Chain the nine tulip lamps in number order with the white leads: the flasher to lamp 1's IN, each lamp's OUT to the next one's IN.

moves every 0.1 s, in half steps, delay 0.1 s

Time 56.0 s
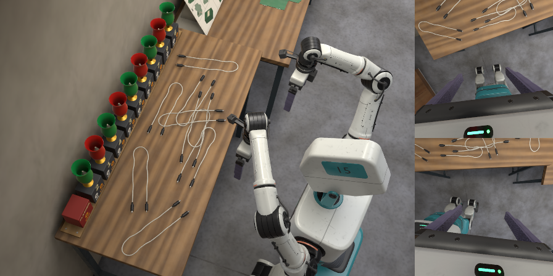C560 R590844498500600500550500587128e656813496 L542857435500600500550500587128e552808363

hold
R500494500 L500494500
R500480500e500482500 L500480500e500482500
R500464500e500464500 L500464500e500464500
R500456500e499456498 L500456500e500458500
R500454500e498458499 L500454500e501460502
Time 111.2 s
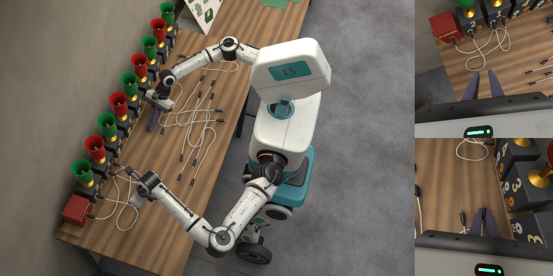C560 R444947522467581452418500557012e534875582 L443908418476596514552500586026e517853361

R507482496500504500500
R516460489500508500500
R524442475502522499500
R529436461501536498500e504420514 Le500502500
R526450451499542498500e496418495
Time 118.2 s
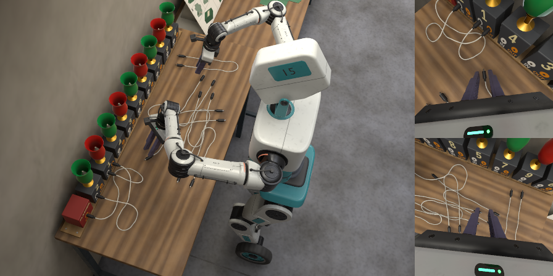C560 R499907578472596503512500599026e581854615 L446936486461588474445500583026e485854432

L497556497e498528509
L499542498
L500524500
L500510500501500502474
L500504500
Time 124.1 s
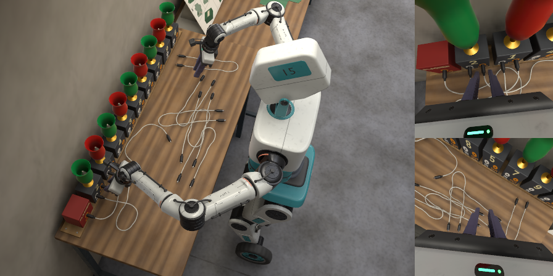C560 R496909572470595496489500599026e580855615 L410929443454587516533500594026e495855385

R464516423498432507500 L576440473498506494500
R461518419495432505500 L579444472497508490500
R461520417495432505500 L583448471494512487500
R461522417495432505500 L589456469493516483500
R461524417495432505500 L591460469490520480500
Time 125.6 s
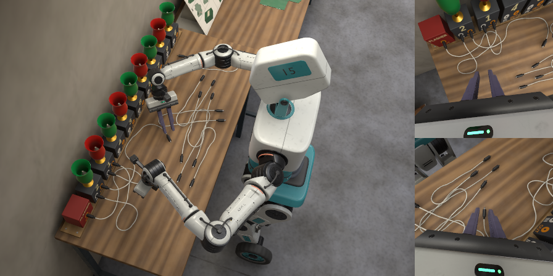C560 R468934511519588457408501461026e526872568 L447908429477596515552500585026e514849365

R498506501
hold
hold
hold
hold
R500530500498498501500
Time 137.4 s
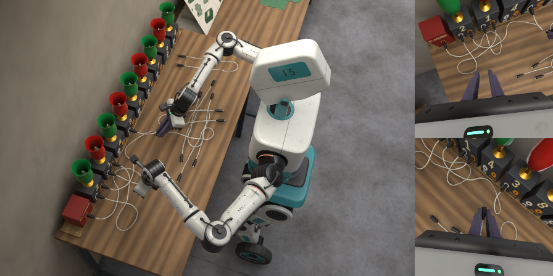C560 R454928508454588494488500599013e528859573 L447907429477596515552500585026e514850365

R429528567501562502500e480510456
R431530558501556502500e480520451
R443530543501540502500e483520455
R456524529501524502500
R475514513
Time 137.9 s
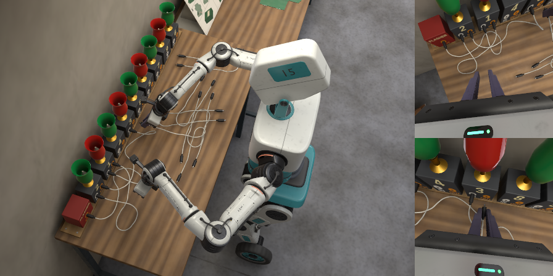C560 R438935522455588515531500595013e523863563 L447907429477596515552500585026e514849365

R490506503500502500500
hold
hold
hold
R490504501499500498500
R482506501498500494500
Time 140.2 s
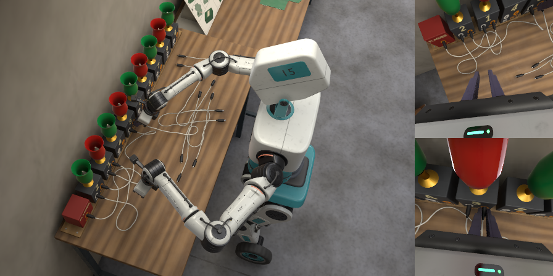C560 R431937524457589515533500594013e521867555 L447907429477596515552500585026e514849365

hold
hold
hold
R502496501 L502500501500498500500
R516482500499498498500 L508504508501482502500
R534466501499496496500 L519506518502464506500
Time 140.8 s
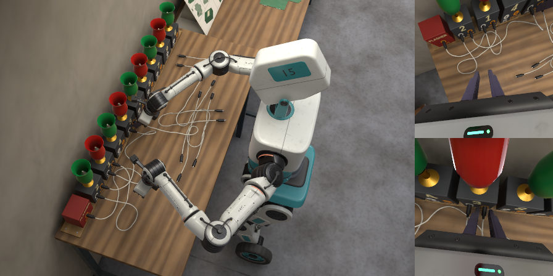C560 R431937524458589515533500594027e521866555 L447908430477596514551500586026e514849365

R554452516498494494500e519464563 L534512532502446508500
R573444532495490491500e529458583 L545520544502432508500
R581448546495486489500e539460591 L551524550500426508500
R579454555496486486500 L553528550500424508500
R579462561498486486500 L553532550500424508500
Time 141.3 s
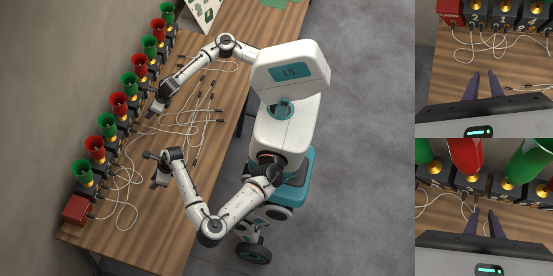C560 R447924530462592510525500597027e528857574 L457912439466594499501501600026e509846370

R578466564499488488500 L554534552498424509500e434466607
R579470570499490488500 L554538552498424507500e437474625
R578472572499490488500 L551542550498424507500e445492625
R576476573498492492500 L551548548495424505500e454510627
R576478573498496494500 L548552545493428506500e464524618
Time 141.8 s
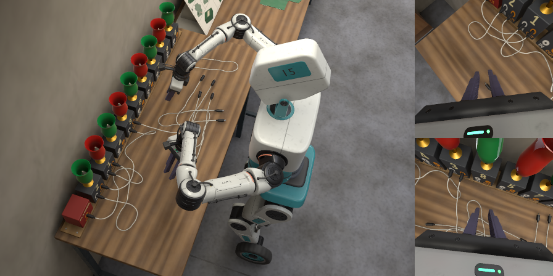C560 R469914548470595504514500599027e545852595 L472922453468591472434501575026e492839400

R576480574 L536552534495442505500e476532587
R574482575 L522548519499460502500e487530551
R574484575 L508530508500480500500
R572488574 L503512503
R556490559
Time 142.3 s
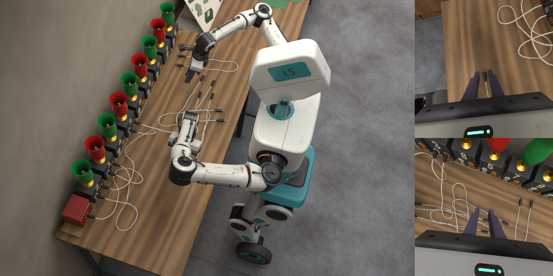C560 R492908570472596503512501599027e574854613 L480935461483588455407501536026e486847422

R538494539
R520498519
hold
hold
hold
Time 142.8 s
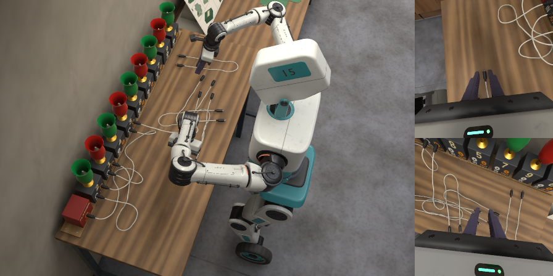C560 R499907578472596503512500599027e581855615 L480935461483588456407501537026e486847421

L499530498
L499558498501500502500
L499556498
L500540500
L500524500
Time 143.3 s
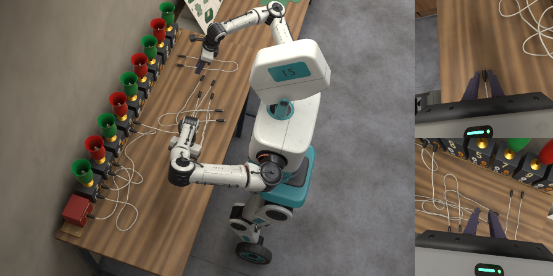C560 R499907578473596503513500599027e581855615 L480945460482588456407500537026e485853423

L498512501502500499474
L500504500
L500502500500500500500
L500500500
L500496500
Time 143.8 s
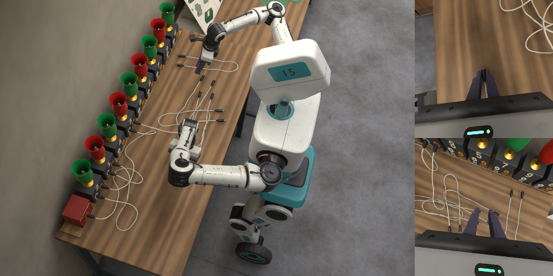C560 R499907578473596503513500599027e581855615 L480948461483588456407500537012e484854423

L498476501500502500500
L494452502500508500500
L482430509500524500500e509452489
L465418516500542500500
L446426523500556500500
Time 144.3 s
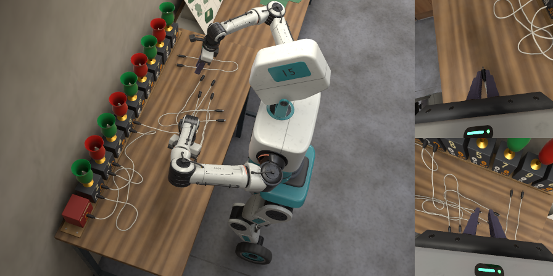C560 R499907578473596503513500599027e581855615 L478938462478588459411500545012e486848421

L434446531500566500500
L424468533498570501500
L419484537499570502500e507492471
L415498538501570502500e506500467
L413508538500570500500e502512468
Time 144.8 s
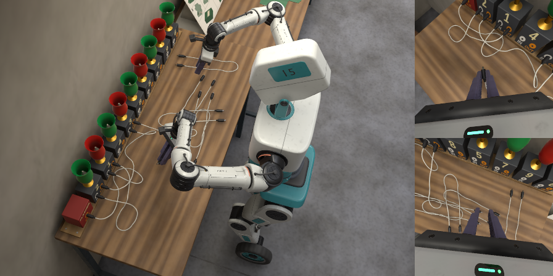C560 R499907578473596503513500599027e581855615 L459925470458588478453500589012e488841414

L411518537500570500500e498524471
L409526537502566499500e496530478
L411534537502560499500e493536489
L416538533501552502500e490540503
L433534527501536502500e491532513
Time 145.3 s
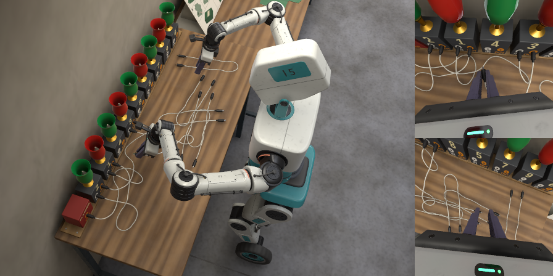C560 R499907578473596503513500599027e581855615 L434930481454589507515500599012e488847408

L452528521502520501500
L472516512
R500500500 L489506505
L499502502500500500500
hold
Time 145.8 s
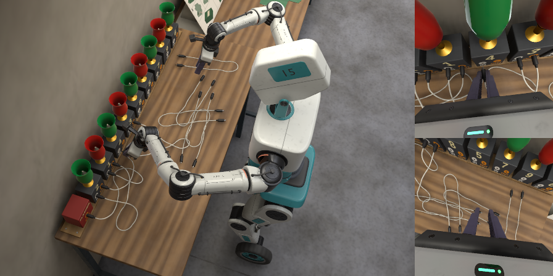C560 R499907578473596503513500599027e581855615 L423936485456588516533499594012e486853411

hold
L494504502499500498500
L489508505
L485506506
L483500505
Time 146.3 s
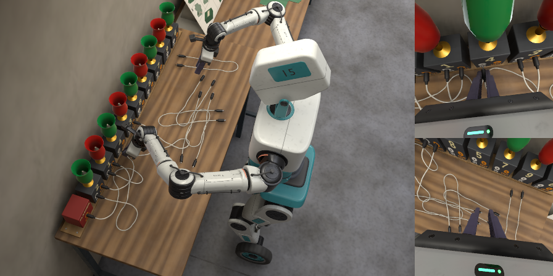C560 R499907578473596503513500599027e581855615 L421937486457589516533499594012e485854412

L481498505
L481498507500500500500
L477498508
L474498509
L474498509
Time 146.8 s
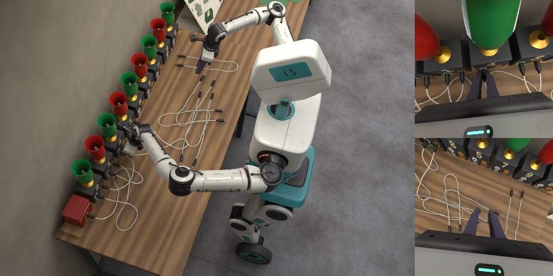C560 R500907578472596503513500599027e581855615 L418937487459590515533500594012e485856416

L479498508
L491498505
L502498499
L504498501
L504498501
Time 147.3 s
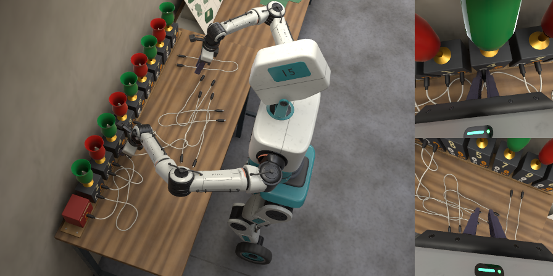C560 R499907578473596503513500599027e581855615 L418937487457589515533500594012e485856415

hold
hold
L504498501500500500514
hold
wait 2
L510492499500504500500
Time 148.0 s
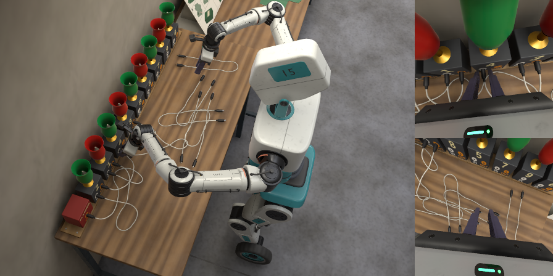C560 R499907578473596503513500599027e581855615 L418937487456589515533500594026e485855415

L529476498500510500500e506476478
L553462504498528501500
L581460515498550501500
L599464527499564498500
L603470536499570498500e515488456
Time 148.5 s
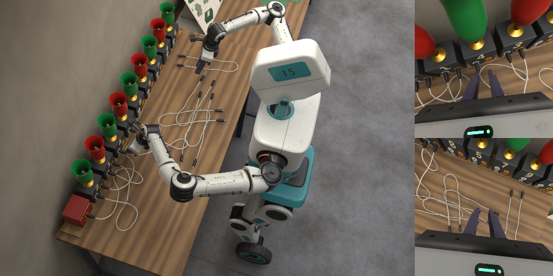C560 R499907578473596503513500599027e581855615 L430930488460588524553501585026e487850406

L605478542500572500500e510494470
L608486547499574498500e504504484
L606490548499574498500e499512496
L605494550499574498500e494512510
L605496552499574498500e490514524
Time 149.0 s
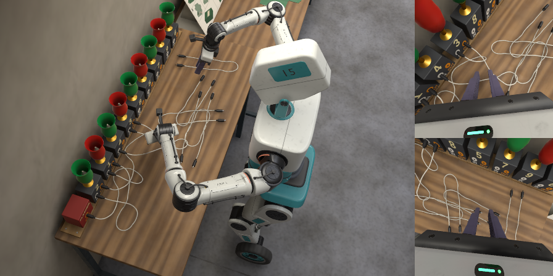C560 R499907578473596503513500599027e581855615 L462924501488589544597501525026e489850400

L604498553502574499500e486518539
L601502551502574499500
L601504551500572500500
L601508551500572500500
L597510552500572500500e488524586
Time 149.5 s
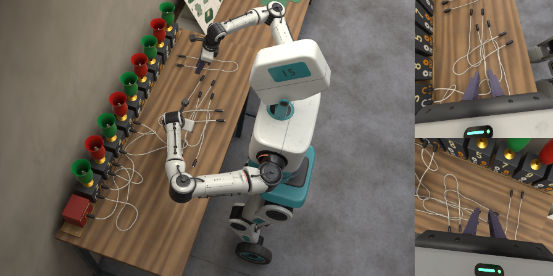C560 R499907578473596503513500599027e581855615 L488924514517589543592501462026e486855411

L595514551500572500500e494520601
L595518551500574500500e503520609
L592522549502574499500e512528611
L587526547502574499500e522534616
L571530539500566500500e530530604
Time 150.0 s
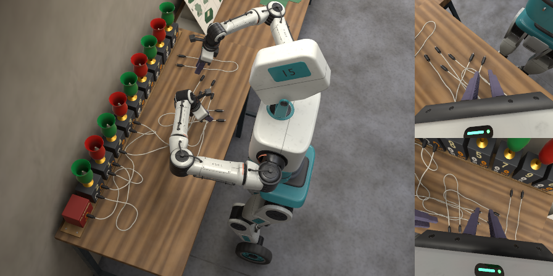C560 R499908578473596503513500599027e581855615 L515928528541589521545500411026e485861439

L549532526500548500500e529526577
L527526513502528499500e518514543
L510516506502512501500e507504519
Re502498499
hold
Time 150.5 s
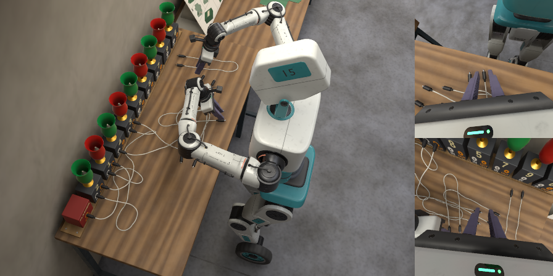C560 R499908578473596503513500599027e581855615 L527935535546589503506500400026e492867458

hold
L498504501
hold
L500500500
hold
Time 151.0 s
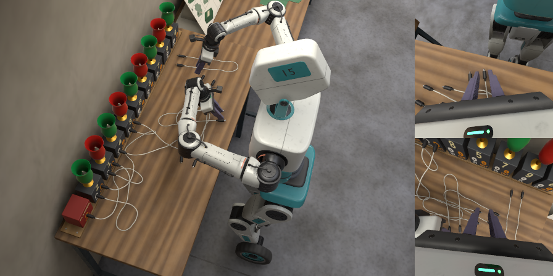C560 R499907578473596503513500599027e581854615 L527935535546589504507501400026e491866458

L500514500499500498500
L501540502499502498500
L502554501499504498500
L502548501
L500532500
